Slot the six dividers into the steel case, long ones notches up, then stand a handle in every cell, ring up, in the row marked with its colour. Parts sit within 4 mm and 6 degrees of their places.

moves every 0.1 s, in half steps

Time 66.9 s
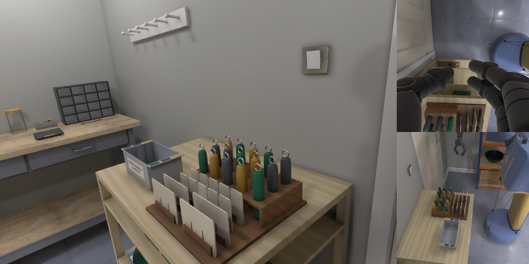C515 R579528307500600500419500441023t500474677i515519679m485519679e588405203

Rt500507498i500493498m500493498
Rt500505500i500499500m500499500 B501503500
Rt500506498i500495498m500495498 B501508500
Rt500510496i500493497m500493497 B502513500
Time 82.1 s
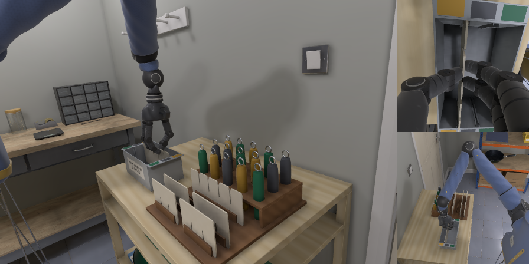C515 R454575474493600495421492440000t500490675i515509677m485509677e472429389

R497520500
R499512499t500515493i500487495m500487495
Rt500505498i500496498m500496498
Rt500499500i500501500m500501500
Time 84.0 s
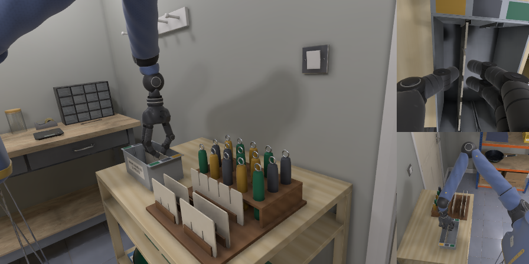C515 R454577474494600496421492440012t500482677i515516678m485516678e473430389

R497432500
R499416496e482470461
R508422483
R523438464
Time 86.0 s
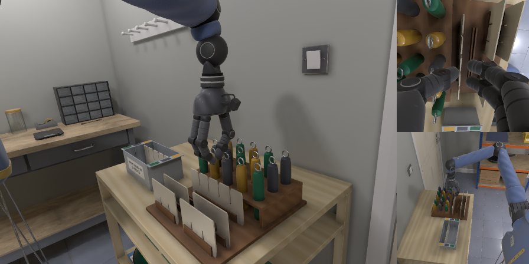C515 R505559404493600497421493439012t500482677i515516678m485516678e455453317

R515494476e493474502
Re499492501
hold
hold
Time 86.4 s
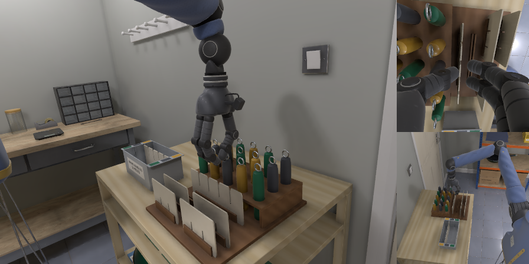C515 R506559402494600496421493439012t500482677i515516678m485516678e454450317

hold
R497498500
R497506500e501496504
R499522501e502482510
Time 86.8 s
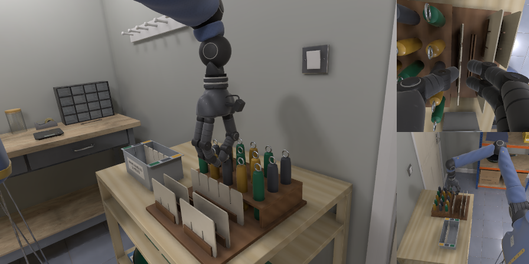C515 R506561402494600496421493439012t500482677i515516678m485516678e454449317

R499540501e503470520
R499554499e505464527
R499556499e506466528
R499548499e509486522
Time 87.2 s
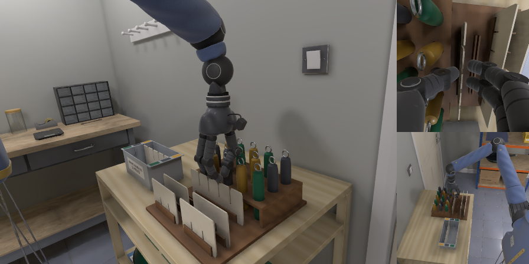C515 R507572402494600495421492439012t500482677i515516678m485516678e455440324

R499540499e509510505
R497532497e508522500
R497518500
hold
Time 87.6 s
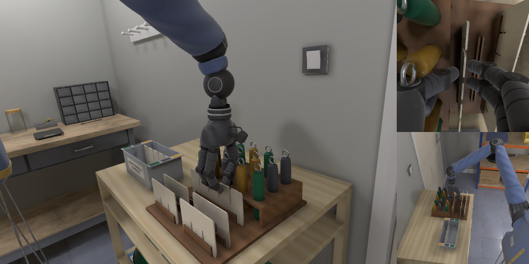C515 R507579402494600496421492439012t500482677i515516678m485516678e457442326

hold
hold
Rt500505500i500496500m500496500
hold
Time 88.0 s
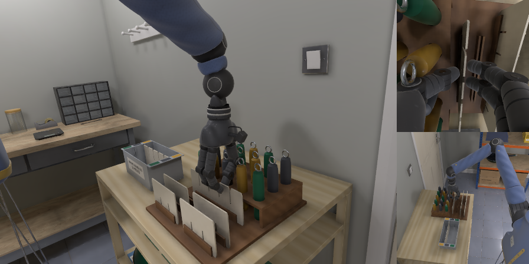C515 R507579402494600496421493439008t500484677i515515678m485515678e456442325

Rt500505500i500496500m500496500
Rt500505500i500495500m500496500
Rt500505500m500496500
Rt500501500i500495500m500496500
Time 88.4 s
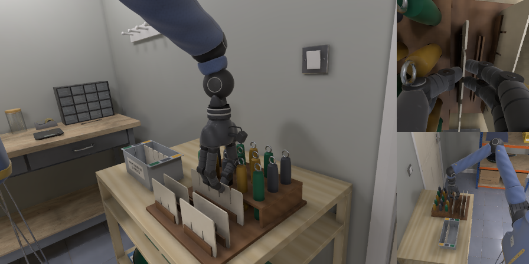C515 R507579402494600496421493439000t500489677i515511678m485511678e456442325

Rt500505498i500497499m500497499
Rt500513494i500491496m500491496
Rt500522489i500485493m500486493
R497498500t500523487i500483491m500484492
Rt500523487i500482491m500483492
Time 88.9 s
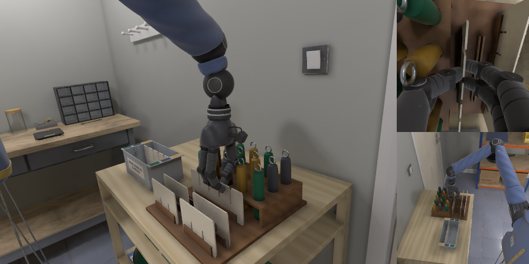C515 R507579402494600496421493439000t500491676i515510678m485510677e457442325

Rt500522488i500482492
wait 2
R497474500
R497450500
R496422501
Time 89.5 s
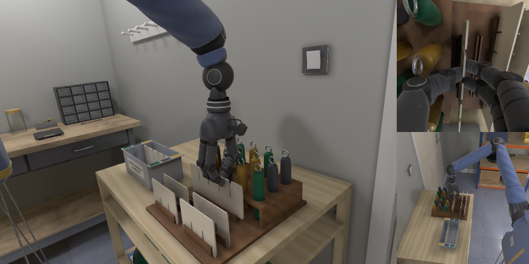C515 R507572402494600496421493439000t500491676i515510678m485510678e455440325

R493408502
R483410512
R471426527
R451448548497500500500
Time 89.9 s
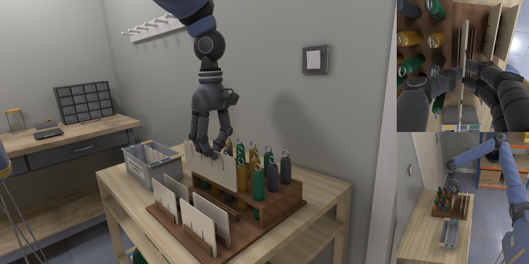C515 R503555406495600496421493439000t500491676i515510678m485510678e450430324

R435466568
R426482576497500500500
R422490578499500499500
R419492581499500499500
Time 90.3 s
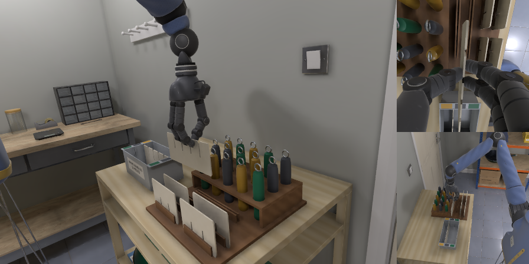C515 R487552423497600493421493440000t500491676i515510678m485510678e452423334

R422492578
R422492581500500500500
R424492579500500500500
R421492579500500500500
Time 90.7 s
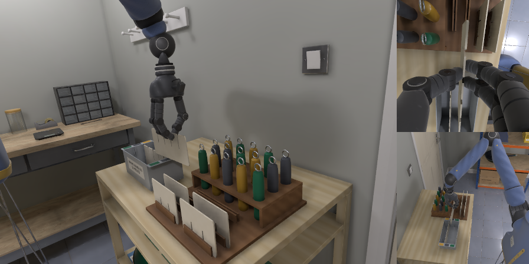C515 R471551440498600491421493440000t500491676i515510678m485510678e455415349

R421492579499500501500
R422492581499500501500
R422492581500500500500
R422492578500500500500e509484583
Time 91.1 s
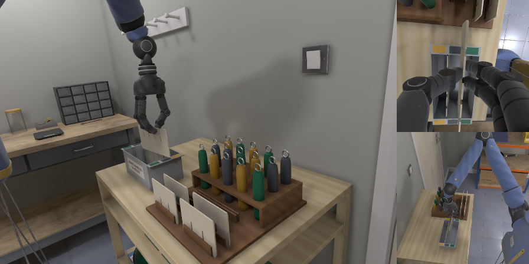C515 R455549457499599489421492440000t500491676i515510678m485510678e456406370

R426492574500502500500e523512569
R442492561e524522550
R458496540501500501500e522524532
R478496520e516520510
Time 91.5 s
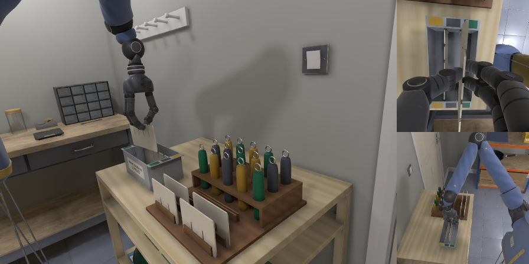C515 R444549468499599488420492440000t500491676i515510678m485510678e459407384

Re510516498
hold
hold
R496506501
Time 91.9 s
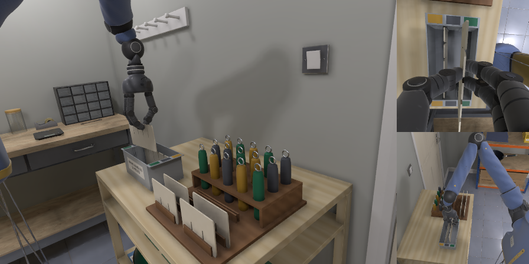C515 R444549469499599489420492440000t500491676i515510678m485510678e460409384

R497514500501500499500
R499520499
R497520497
R494518500
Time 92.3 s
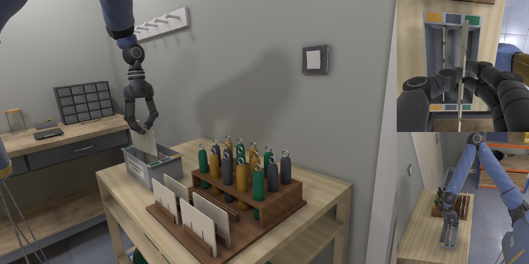C515 R444553469499599489420493440000t500491676i515510678m485510678e462411386

R493516504
R496518501504500501500
R501522496507500504500
R504526490510500507500
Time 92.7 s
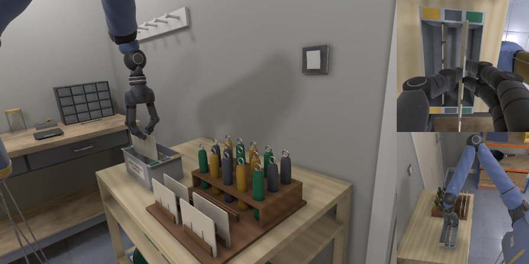C515 R444558468497600493420493440000t500491676i515510678m485510678e464414384

R504528490510500507500
R501518493
hold
hold
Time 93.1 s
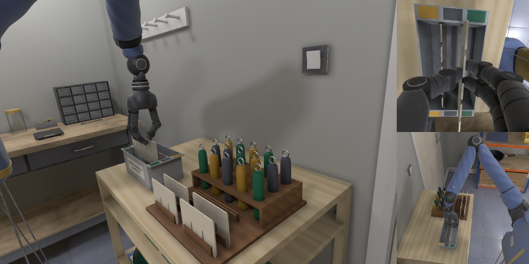C515 R445562467494600496421493440000t500491676i515510678m485510678e466419379

hold
R497496500
R497508500
R497528500e516526507
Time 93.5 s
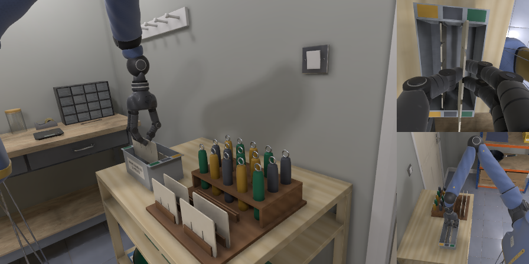C515 R445564467495600496421493440000t500491676i515510678m485510678e466419380

R499546501e520536514
R499560501e523540519
R497558500
R497542500
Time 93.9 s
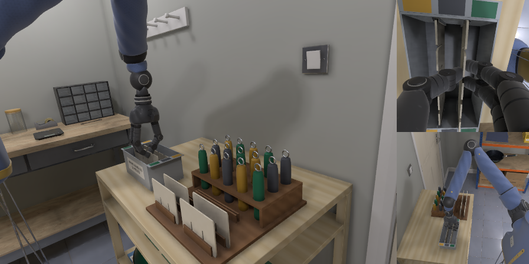C515 R445576467494600496421493440000t500491676i515510678m485510678e471426385

R497528500
R497516500
R497508500t500511495i500490496m500491496
Rt500501500i500499500m500499500
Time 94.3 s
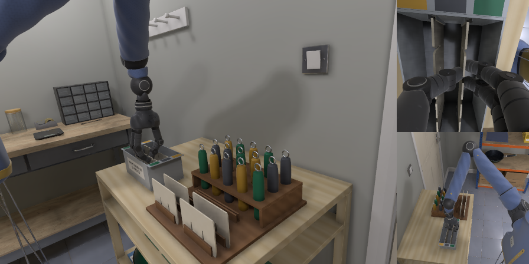C515 R445580467495600496421493440000t500490676i515510678m485510678e472429387

Rt500498500i500501500m500501500
Rt500497500i500503500m500503500
Rt500497499i500504499m500504499
Rt500494500i500505500m500505500
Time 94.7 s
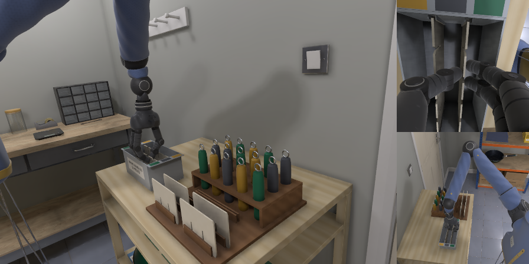C515 R445580468495600496420493440004t500487676i515514678m485514677e472429387

R497498500i500504500
Ri500502500
hold
hold
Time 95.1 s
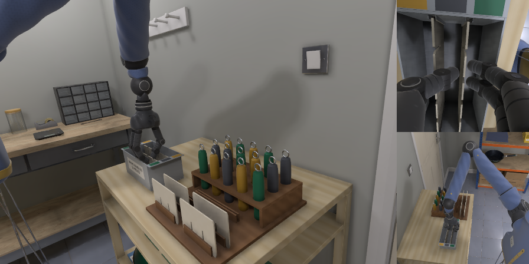C515 R445580468495600496420493440012t500482677i515516678m485517678e472429387

R497478500
R497454500t500499500i500501500
R497430500
R497418494e479468458
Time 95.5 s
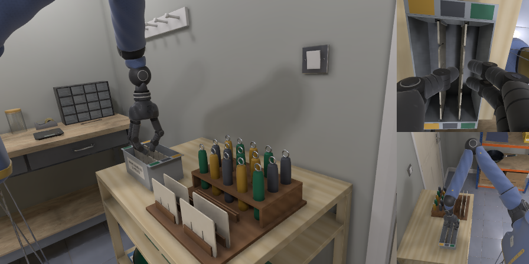C515 R445569467495600497420494440013t500482677i515517678m485517678e469424383

R504426479e481480442
R512446459e484496427
R523474433
R529494412
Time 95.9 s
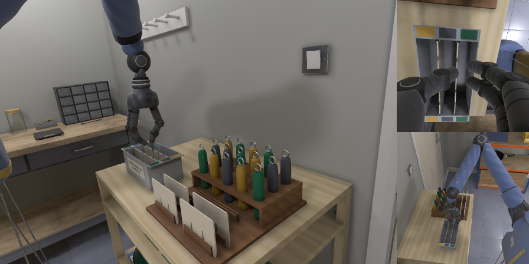C515 R449560456495600497421494440013t500481677i515517678m485517678e465422366

R531508402
R531512402
R532514403e486574384
R531516405
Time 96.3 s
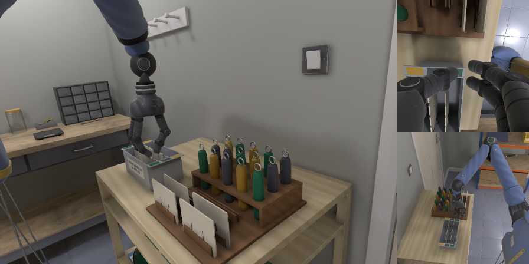C515 R456563435494600497421494439013t500481677i515517678m485517678e462435340

R528516413
R525512425
R520510436
R513506449
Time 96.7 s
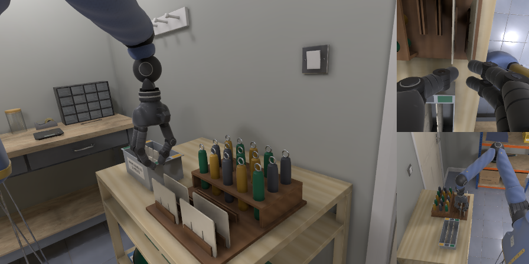C515 R461566420494600498421494439013t500481677i515517678m485517678e457453320

R511504463
R508504469e488534472
R507504470e485516475
R508502472e484506479
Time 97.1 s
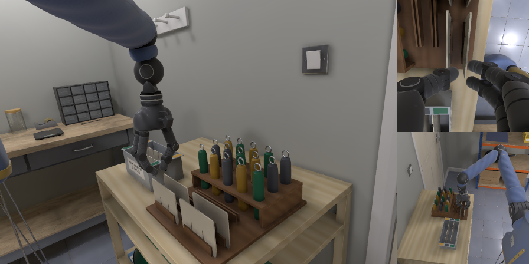C515 R464567413494600497421494439013t500481677i515517678m485517678e454462312

R508502472e481496476
R509504467e476474479
R511504463e469446481
R505500472e474452486
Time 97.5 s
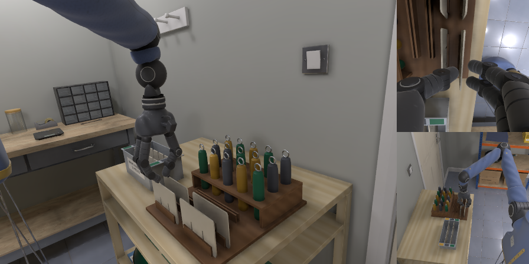C515 R466569405494600496421493439013t500481677i515517678m485517678e449456308

R501496487e487476493
Re497494500
hold
hold
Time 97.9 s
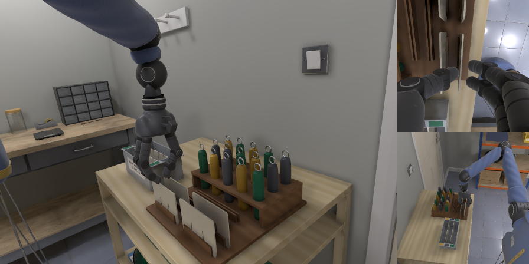C515 R467569405494600496421493439013t500481677i515517678m485517678e447453308

R496506504e502490507
R496518507e505474515
R497526506e506466525
R499530504e505466521
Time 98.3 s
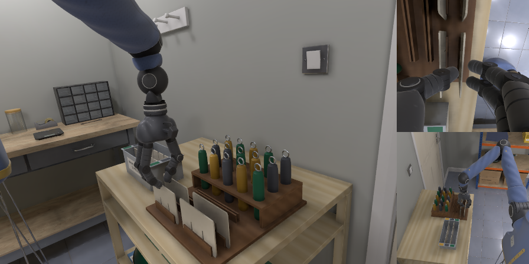C515 R466574406494600495421493439013t500481677i515517678m485517678e449448311

R497526503e503482514
R497520500
R497510500
R497502500
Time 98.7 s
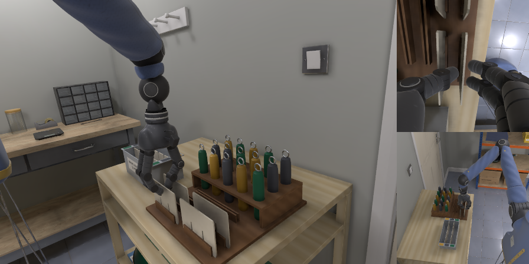C515 R466578406494600496421493439013t500481677i515517678m485517678e450446313

hold
Rt500503500i500498500m500498500
Rt500505500i500496500m500496500
Rt500505500i500496500
Rt500505500i500496500m500495500
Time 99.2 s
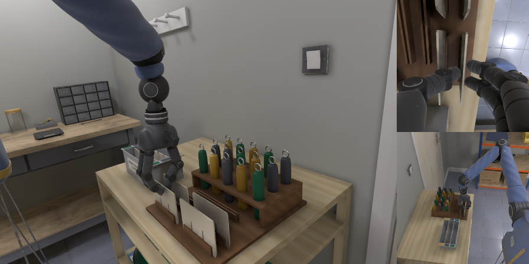C515 R466578406495600496421493439006t500486677i515514678m485514678e450446313

Rt500505500i500495500m500495500
Rt500505500
Rt500501500i500495500m500501500
Rt500507497i500496498m500495498
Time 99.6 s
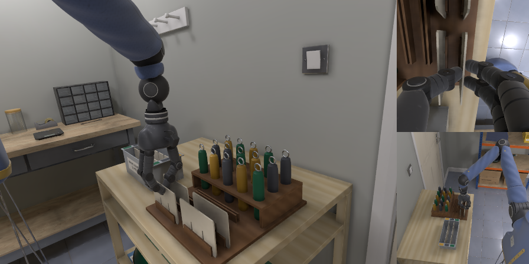C515 R466578406495600496421493439000t500489677i515511679m485511678e450446313

Rt500515493i500490495m500488495
Rt500523488i500484492m500482492
Rt500522488m500482492
Rt500522488i500483492m500482492
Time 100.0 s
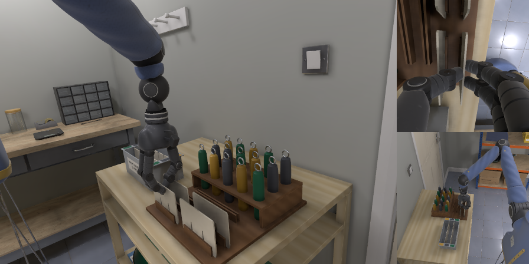C515 R466578406495600496421493439000t500491676i515510678m485510678e450446313

hold
hold
R497476500
R497452500
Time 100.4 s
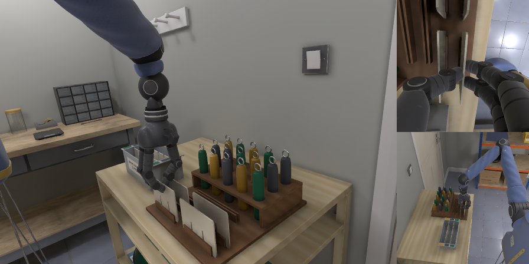C515 R467575406495600496421493439000t500491676i515510678m485510678e449445313

R496424504
R493408510500496500500
R486406529500488500500
R477418550499478501500e501444537
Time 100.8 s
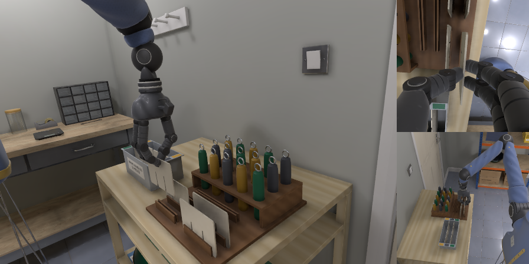C515 R465557410496600496425494435000t500491676i515510678m485510678e444434314

R472440567499470501500e515444559
R469460576499464501500
R469478576500462503500
R470488571501462501500
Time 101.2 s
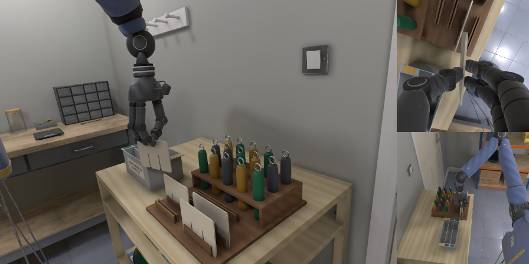C515 R459549425496600493444492417000t500491676i515510678m485510678e448420330

R472492567501462501500
R470494566501464501500
R470498566501464501500
R472500564503462500500
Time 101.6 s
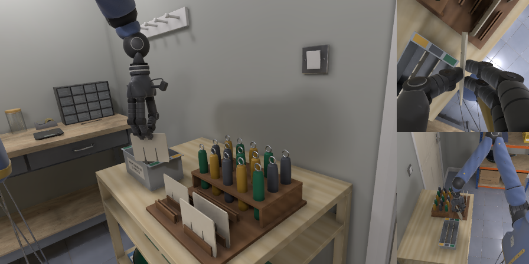C515 R454549439498600492469492405000t500491676i515510678m485510678e452410349

R473500563503462500500
R473498563501462501500
R473498563501462501500
R473498563501464501500e510492562
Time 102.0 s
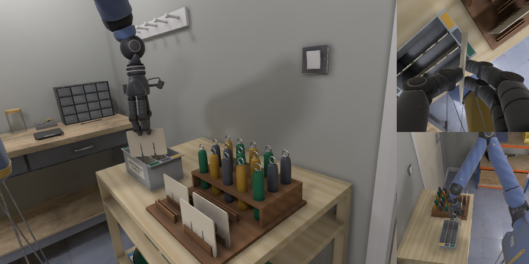C515 R448549453500600492497492400000t500491676i515510678m485510678e453403367

R473500563501464501500e524516553
R471500561503462500500e528524549
R472500564503462500500e532530550
R470498566501464501500e529528556
